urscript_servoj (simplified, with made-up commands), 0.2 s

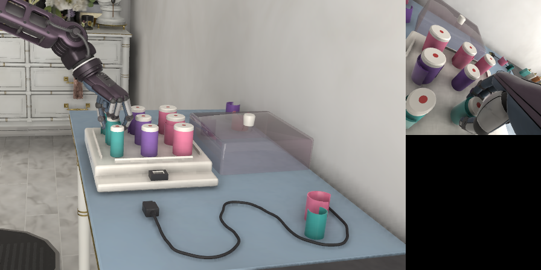R joints 99 101 -124 106 47 -41 59, 369 -506 83, 0 0 -100, 87 -50 0, 26, tips 13 19 104, 20 58 105, 5 58 105, -8 35 47, -18 35 43. Torso joints 660. Base. Camera 249 -1611 418, 27 92 -30, 96 -26 7
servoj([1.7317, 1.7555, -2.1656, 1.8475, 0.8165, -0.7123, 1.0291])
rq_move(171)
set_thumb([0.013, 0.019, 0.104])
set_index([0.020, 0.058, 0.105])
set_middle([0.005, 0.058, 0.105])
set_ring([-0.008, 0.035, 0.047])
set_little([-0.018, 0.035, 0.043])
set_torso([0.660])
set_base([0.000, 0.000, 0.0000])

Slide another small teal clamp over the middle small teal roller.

servoj([1.7230, 1.7450, -2.1800, 1.8354, 0.8079, -0.6881, 1.0398])
rq_move(218)
set_thumb([0.015, 0.037, 0.099])
set_index([0.019, 0.049, 0.103])
set_middle([0.005, 0.050, 0.102])
set_ring([-0.008, 0.036, 0.047])
set_little([-0.018, 0.034, 0.043])
set_base([0.000, 0.000, -0.0001])
